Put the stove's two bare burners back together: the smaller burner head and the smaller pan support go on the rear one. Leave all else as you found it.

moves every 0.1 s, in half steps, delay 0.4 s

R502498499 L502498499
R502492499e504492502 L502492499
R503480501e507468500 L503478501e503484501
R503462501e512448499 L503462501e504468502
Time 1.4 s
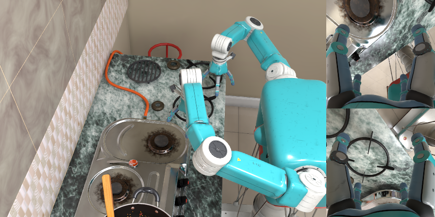C546 R553783559499600500492500400126t500427623i572500623m500572623r428500623e595752615 L517765485500600499508501600126t500573623i573500623m500427623r427500623e530725416

R502448499e509440499 L503448501e506458501
R502448499e506444498 L502448499e506456501
R500456500e504452499 L502456499e503460501
R500454500e504452499 L502456499e503458501
R502456499e504454499 L503456501e503458501
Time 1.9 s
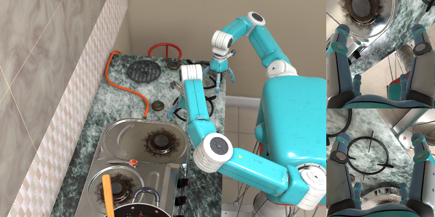C546 R553779559499600500492500400126t500427623i572500623m500572623r428500623e596746615 L517761485500600499508501600126t500573623i573500623m500427623r427500623e530721416

R503456501e504454499 L503456501e503458501
R503458501e504454499 L500458500e503460501
R502466499e504456499 L500466500e502464499
R502480499e504470499 L502480499e499478498
Re502486499
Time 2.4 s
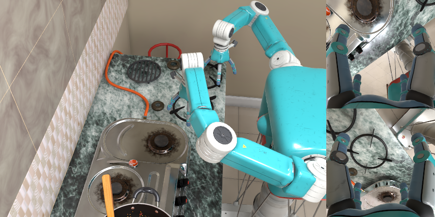C546 R553766559499600500492500400126t500427623i572500623m500572623r428500623e597732614 L518748485500600499508501600126t500573623i573500623m500427623r427500623e531709416

hold
hold
hold
hold
B500500506
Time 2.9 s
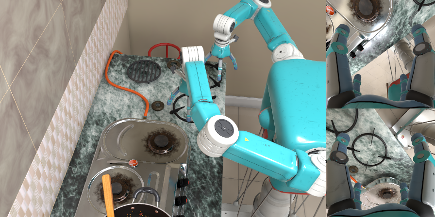C546 R553760559499600500492500400126t500427623i572500623m500572623r428500623e598722614 L518742485500600499508501600126t500573623i573500623m500427623r427500623e532702416

B500500521
B499500538
R501496497 L501498497 B499501546
B500503541
B500504526
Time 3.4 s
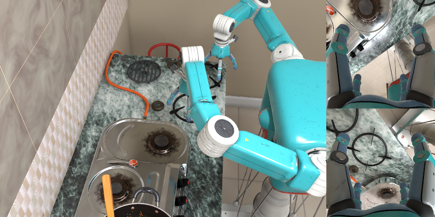C546 R552760559499600500493500400126t500427623i572500623m500572623r428500623e598723614 L517742485500600499508501600126t500573623i573500623m500427623r427500623e532702416

hold
hold
R506496501 L507494503
hold
hold
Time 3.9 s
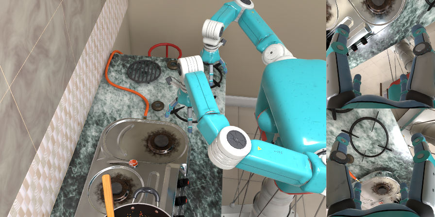C546 R541760551500600500505500400126t500427623i572500623m500572623r428500623e579723611 L515743473501600499495501600126t500573623i573500623m500427623r427500623e539702406

hold
hold
R489504509t500505500i495500500m500495500r505500500 L511496483 B500500500
R472514519500502500500t500512500i488500500m500488500r512500500 L519496463
R452524532t500511500i489500500m500489500r511500500 L531494438
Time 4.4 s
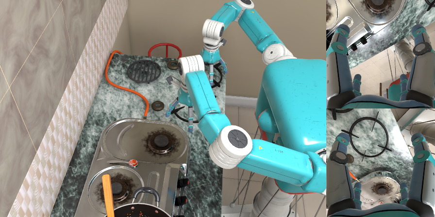C546 R541760551499600500505500400126t500427623i572500623m500572623r428500623e579723611 L516742473500600499495501600126t500573623i573500623m500427623r427500623e540702406

R436534545500504500500t500508502i488500503m500488503r512500503 L541494420
R427538553500504500500t500497499i499500499m500499499r501500499 L546494407
R428540558500504500500t500499499i500500499m500500499r500500499 L551492404500500500500
R431542563501506502500t500500499 L549492405
R434542570501506502500t500506501i493500501m500493501r507500501 L545492412
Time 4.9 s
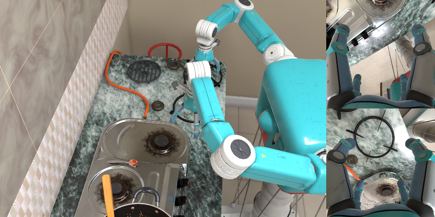C546 R536763555500600500504500400111t500438624i562500624m500562624r438500624e579725612 L520742466500600499495501600126t500573623i573500623m500427623r427500623e540702398

R440540576501506502500t500521501i470500499m500470499r530500499 L537494432
R446542582501506502500t500501500i501500500m500501500r499500500 L525496455
R454542586501506502500 L513496477
R463542589501506502500 L504496492500500500500
R473542593501506502500t500496499
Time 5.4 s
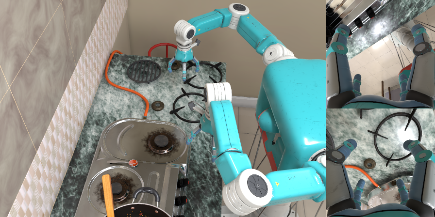C546 R515776573500600499499499400101t500441624i556500624m500556624r444500624e576732611 L533740439499600500495500600126t500573623i573500623m500427623r427500623e545702372

R482542596501506502500i503500499m500503499r497500499
R492538597501506502500
R499538597503506501500
R507540597502506499500
R513542595500506500500
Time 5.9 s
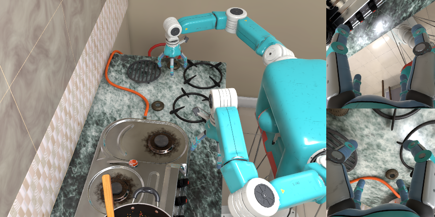C546 R504788597500600499493499400105t500441623i559500624m500559624r441500624e575737610 L536740435500600500495500600126t500573623i573500623m500427623r427500623e548702365

R518540592501506502500
R520536585
R517526565501502502500
R512516543500502500500
R506506520
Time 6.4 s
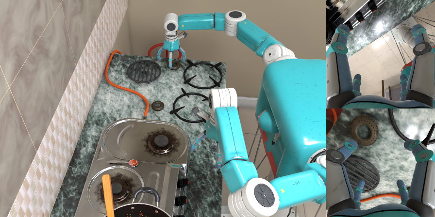C546 R504800623500600499488499401106t500441623i560500623m500560623r440500623e576740610 L536740435500600500495500600126t500573623i573500623m500427623r427500623e548702365

R502500506
hold
hold
hold
hold
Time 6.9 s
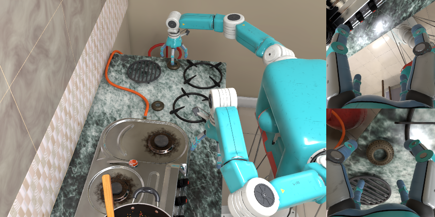C546 R507806636500600499486500401106t500441623i560500623m500560623r440500623e574743609 L536740435500600500495500600126t500573623i573500623m500427623r427500623e548702365

R503494501 L503496501
L503494501
hold
hold
hold
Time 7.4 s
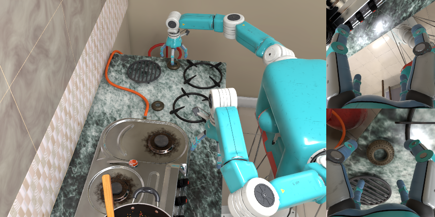C546 R507806636500600500486500401106t500441623i560500623m500560623r440500623e574744609 L536740435500600500495500600126t500573623i573500623m500427623r427500623e548702365

R499510498t500507500i495500500m500495500r505500500
R498526497
R499544498t500505500i495500500m500495500r505500500
R500552500i495500500m500495500r505500500
R500542500i495500500m500495500r505500500
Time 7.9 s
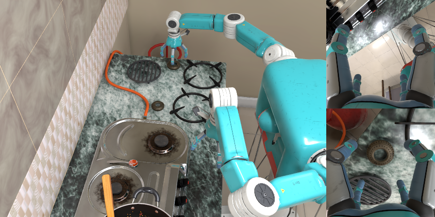C546 R507805636500600500486500401105t500441623i560500623m500560623r440500623e575743609 L536740435500600500495500600126t500573623i573500623m500427623r427500623e548702366

R502526499t500501500i495500500m500495500r505500500
R503518501t500502500i495500500m500495500r505500500
R503514501t500503500i495500500m500495500r505500500
R503508501t500504500i495500500m500495500r505500500
Rt500504500i495500500m500495500r505500500
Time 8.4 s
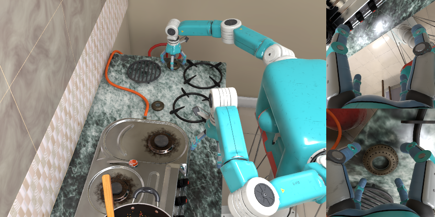C546 R507817636500600500486500401091t500447623i552500623m500552623r448500623e572749607 L536740435500600500495500600126t500573623i573500623m500427623r427500623e548702366

Rt500503500i495500500m500495500r505500500
Rt500503500i495500500m500495500r505500500
Rt500504500i495500500m500495500r505500500
Rt500505500i495500500m500495500r505500500
Rt500505500i495500500m500495500r505500500
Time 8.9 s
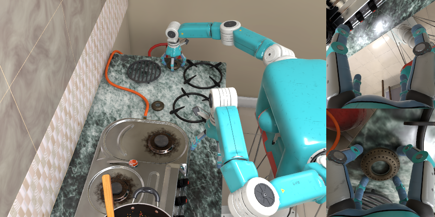C546 R507820636500600500486500401080t500452623i545500623m500545623r455500623e572751607 L536740435500600500495500600126t500573623i573500623m500427623r427500623e548702366

Rt500505500i500500499m500501500r505500500
Rt500501500i498500500m500498500r502500500
Rt500507499i488500498m500488498r511500498
Rt500513497i479500495m500478495r520500495
R500494500t500517496i474500492m500474492r525500492
R500482500t500517496
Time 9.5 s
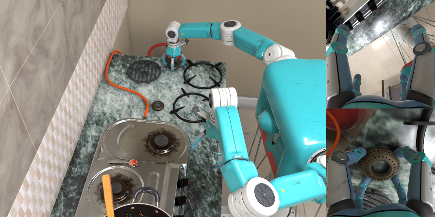C546 R507820636500600500486500401070t500457623i540500623m500540623r461500623e572751607 L536740435500600500495500600126t500573623i573500623m500427623r427500623e548702366

R499464496
R498444479
R497430459501498502500
R495436431500492500500
R493452418500490500500
R496472443500492500500
R498488479
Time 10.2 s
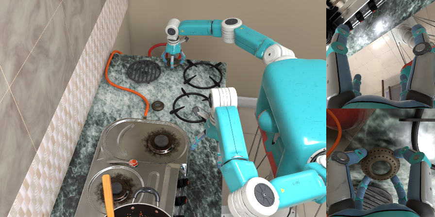C546 R506813634500600500486500401066t500459623i539500623m500539623r463500623e573747608 L536740435500600500495500600126t500573623i573500623m500427623r427500623e548702366

L503498501
hold
R501496497
R499492481500498500500
R497490463500494500500
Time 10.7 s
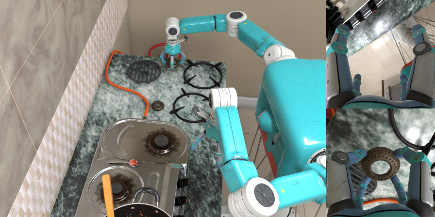C546 R505803620500600501492501400066t500459623i539500623m500538623r463500623e577742611 L536740435500600500495500600126t500573623i573500623m500427623r427500623e548702366

R495484438500490500500
R492480416500484500500
R491478403500480500500
R489480397497478499500m501476493r523501493
R488478395497476499500i475501492m501476492r523501493
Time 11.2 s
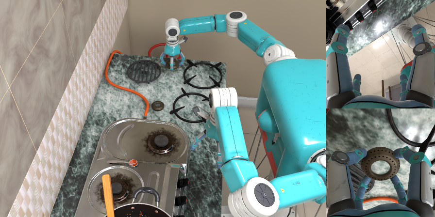C546 R505803617500600500493500400066t500459623i539500623m500538623r463500623e577741611 L536740435500600500495500600126t500573623i573500623m500427623r427500623e548702366

R488478395500474500500i475501493m501476493r523501493
R489476397500472500500i475501493m502476493r523501493
R490478394500470500500i474501493m502476493r523501493
R490478394498470501500i474501493m502476493r523501493
R488478395498470501500i474501493m502476493r523501493
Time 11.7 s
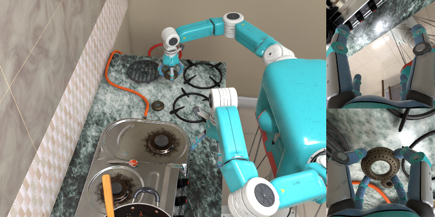C546 R502799593500600500510500401066t500459623i539500623m500539623r463500623e572742608 L536740435500600500495500600126t500573623i573500623m500427623r427500623e548702366

R489478397499470498500i474501492m502476492r523501493
R491478396499470498500i474501492m502476492r523501493
R491478396500470500500i474501492m502476493r523501493
R488480395498470501500i474501492m502476493r523501493
R488482395498470501500i474501492m502476493r523501493
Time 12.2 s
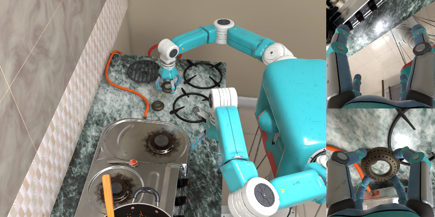C546 R499793562499600500539500408066t500459623i539500623m500538623r463500623e560745601 L536740435500600500495500600126t500573623i573500623m500427623r427500623e548702366

R490482394500470500500i474501492m502476493r523501493e447488435
R491486396500472500500i474501492m502476493r523501493e449484431
R489490397498474501500i474501492m502476493r523501493
R490494394498476501500i474501492m503476493r523501493
R490496394501476502500i474501492m503476493r523501493
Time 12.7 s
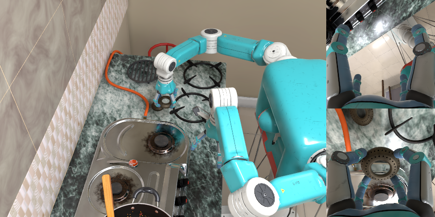C546 R495789534500600499563499422066t500459623i539500623m500538623r463500623e546747585 L536740435500600500495500600126t500573623i573500623m500427623r427500623e548702366

R490496398501478502500i474501492m503476493r523501493
R491498407498482501500i474501492m503476493r523501493
R494506434498488501500i474501492m503476493r523501493
R496514462498492501500i474501492m503476493r523501493
R499510484i474501492m503476493r523501493
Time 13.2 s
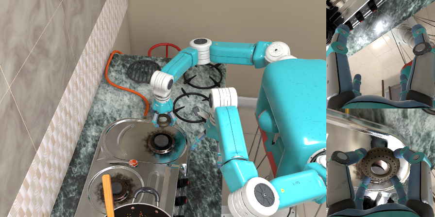C546 R492787505500600500580500440066t500459623i539500623m500538623r463500623e533745564 L536740435500600500495500600126t500573623i573500623m500427623r427500623e548702366

Ri474501492m503476493r523501493
Ri474501492m503476493r523501493
Ri474501492m503476493r523501493
R503496501i474501492m503476493r523501493
Ri474501492m503476493r523501493
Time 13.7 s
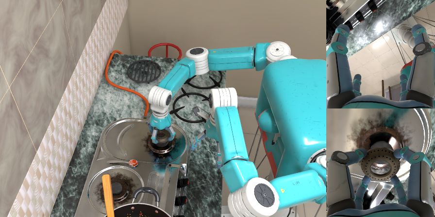C546 R491790490500600499586500449066t500459623i539500623m500538623r463500623e530745551 L536740435500600500495500600126t500573623i573500623m500427623r427500623e548702366

Ri474501492m503476493r523501493
R503496501i474501492m504476492r523502493
Ri474502492m504476492r523502493
Ri474502492m504476492r523502493
Ri474502492m504476492r523502493
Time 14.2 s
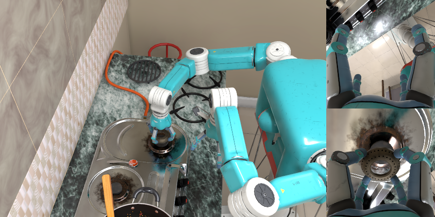C546 R491790490500600499586500449066t500459623i539500623m500538623r463500623e530745551 L536740435500600500495500600126t500573623i573500623m500427623r427500623e548702366

Ri474502492m504476493r523502493
R504500502i474502492m504476493r523502493
R504510509502500499500i474502492m504476493r523502493
R503518512i474502492m504476492r523502493
R502524506i474502492m504476492r522502493
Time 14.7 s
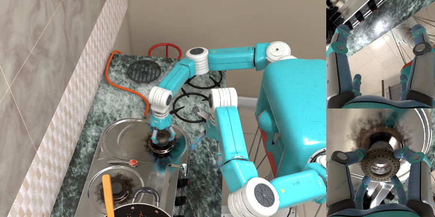C546 R491790490500600499586500449066t500459623i539500623m500538623r463500623e530745551 L536740435500600500495500600126t500573623i573500623m500427623r427500623e548702366

R503524501i474502492m504476492r522502493
R504518499i474502492m504476493r522502494
R503512501i474502492m504476493r522502494
R502510499i474502492m504476493r522502494
R502510499i474502492m504476493r522502494
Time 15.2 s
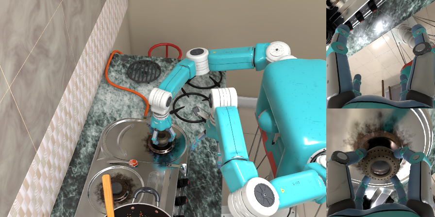C546 R491793492501600500586499449066t500459623i539500623m500538623r463500623e531748552 L536740435500600500495500600126t500573623i573500623m500427623r427500623e548702366

R503510501i474502492m504476493r522502494
R503506501i474502492m504476493r522502494
Ri474502492m504475493r522502494
Ri474502492m504475492r522502493
Ri474502492m504475492r522502493
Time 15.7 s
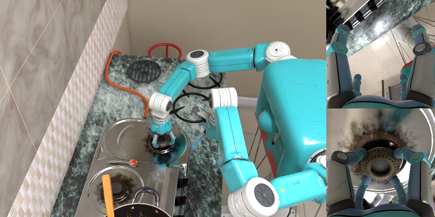C546 R491799491501600500586499449066t500459623i539500623m500538623r463500623e531750552 L536740435500600500495500600126t500573623i573500623m500427623r427500623e548702366

Ri475502492m504475492r522502493
Rt500508499i487501498m502487498r511501498
Rt500501500i500500501m500500501r500500501
Rt500499500i501500500m500501500r499500500
R502496499t500497500i502500500m500502500r498500500
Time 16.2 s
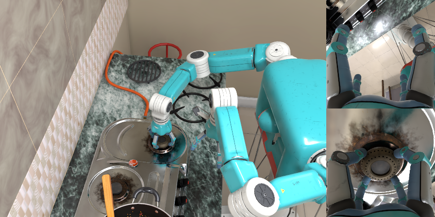C546 R491800491500600500586500449066t500459623i539500623m500538623r463500623e531750552 L536740435500600500495500600126t500573623i573500623m500427623r427500623e548702366

R501488502t500497500i503500500m500503500r497500500
R501474502t500492500i508500500m500509500r490500500
R503454508t500485500i516500500m500516500r482500500
R508438519500498500500t500479500i522500500m500522500r476500500
R517442544500496500500t500485500i519500499m500519499r480500499
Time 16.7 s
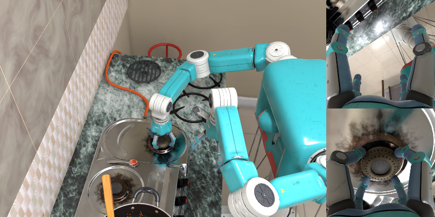C546 R491800491500600500586500449071t500457623i541500623m500541623r461500623e531750552 L536740435500600500495500600126t500573623i573500623m500427623r427500623e548702366

R528466575499494498500t500491500i512500499r488500499
R535488597498494497500
R536498601498492497500
R536500601499490496500
R538504600499490496500m500501500
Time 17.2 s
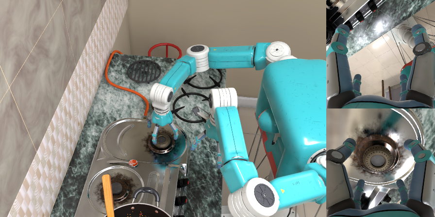C546 R493789496500600500587500450113t500436623i563500624m500562624r437500624e531745557 L536740435500600500495500600126t500573623i573500623m500427623r427500623e548702366

R536508601499490496500
R535508599499490496500
R535510599499490496500
R537512598498490497500
R538514600497488495500
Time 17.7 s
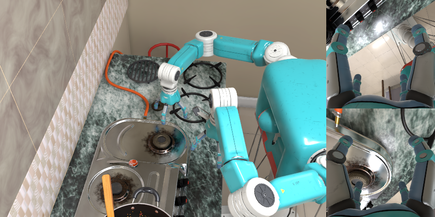C546 R502788523503600499590497457122t500432623i568500623m500567623r433500623e542745582 L536740435500600500495500600126t500573623i573500623m500427623r427500623e548702366

R537516598498488494500
R535518599499488496500
R534518598499488496500
R534518598499490496500
R537520598499490496500
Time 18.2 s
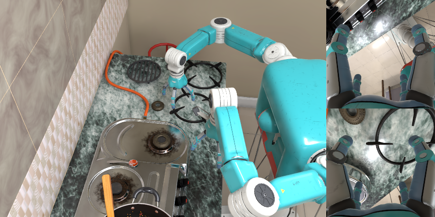C546 R511792550507600497594493466122t500432623i568500623m500568623r433500623e560741601 L536740435500600500495500600126t500573623i573500623m500427623r427500623e548702366

R537520598498490497500
R535520599498490497500
R534518598501490497500
R535518599501490497500
R534518595501492497500
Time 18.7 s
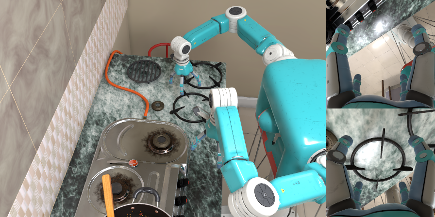C546 R520798576511599498596489476122t500432623i568500623m500568623r433500623e577735611 L536740435500600500495500600126t500573623i573500623m500427623r427500623e548702366

R533518593501492497500
R528516578501494497500
R522512558499496498500
R513504534
R507500514
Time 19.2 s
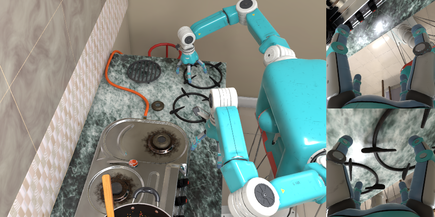C546 R528803603514599498598486485122t500432623i568500623m500568623r433500623e589728615 L536740435500600500495500600126t500573623i573500623m500427623r427500623e548702366

hold
hold
hold
hold
hold
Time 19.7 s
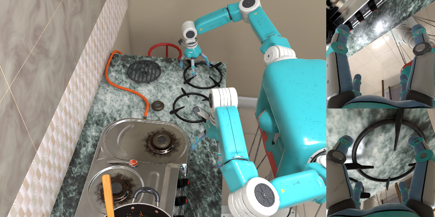C546 R533806617515599498598484488122t500432623i568500623m500568623r433500623e592726616 L536740435500600500495500600126t500573623i573500623m500427623r427500623e548702366

R499498498
hold
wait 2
R501512502500502500500
R501528504
R502540503500502500500
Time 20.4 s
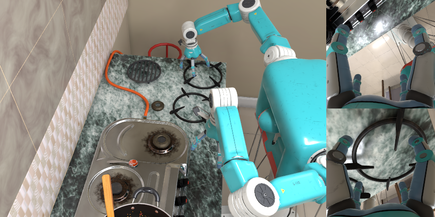C546 R533807616516599498598484488122t500432623i568500623m500568623r433500623e592727616 L536740435500600500495500600126t500573623i573500623m500427623r427500623e548702366

R501542502
R502534499
R502522499
R501510502
hold
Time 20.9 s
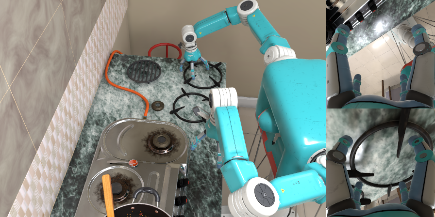C546 R533812617516599498598484487122t500432623i568500623m500568623r433500623e591730616 L536740435500600500495500600126t500573623i573500623m500427623r427500623e548702366

hold
hold
Ri489500502m500510497r512500502
Rt500501500i479500504m500514495r521500504
Rt500512501i479500503m500513494r521500503
Ri479500501m500511494r519500500
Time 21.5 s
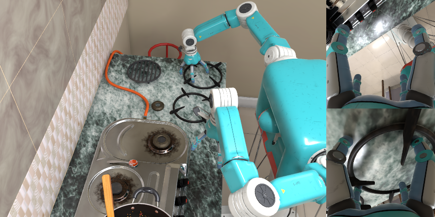C546 R533817617515599498598485487122t500433624i568500623m500568623r433500623e590733615 L536740435500600500495500600126t500573623i573500623m500427623r427500623e548702366

Ri479500500m500508496r521500500
Rt500508501i479500499r521500499
Ri479500499m500503499r521500499
hold
Ri481500499
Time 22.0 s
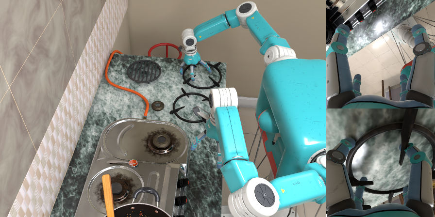C546 R532818617515599498598485487126t500437624i551500626m500583617r450500626e590733615 L536740435500600500495500600126t500573623i573500623m500427623r427500623e548702366

Rr519500499
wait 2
R502486499
R499468496
R492448481
R484434462502500499500
R473438438
R468452427
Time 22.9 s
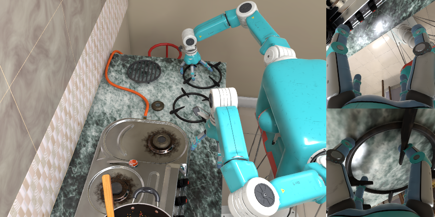C546 R533816617515599498598485487126t500436623i549500626m500588615r452500626e590733616 L536740435500600500495500600126t500573623i573500623m500427623r427500623e548702366

R480472448
hold
R502496499
hold
hold
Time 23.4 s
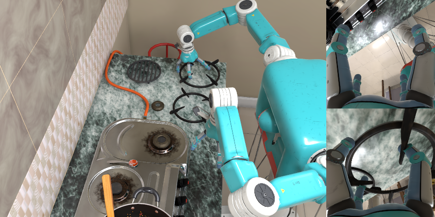C546 R528804605515599499598485487126t500436623i549500626m500588615r452500626e588729615 L536740435500600500495500600126t500573623i573500623m500427623r427500623e548702366

hold
R493492483
R484486462
R474478436
R465474415
R460472404
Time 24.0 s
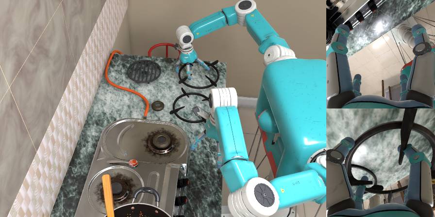C546 R527803602515599498598484487126t500436623i548500626m500588615r452500626e587729615 L536740435500600500495500600126t500573623i573500623m500427623r427500623e548702366

R458472401
R458472401
R458472401
R457472399
R457472399
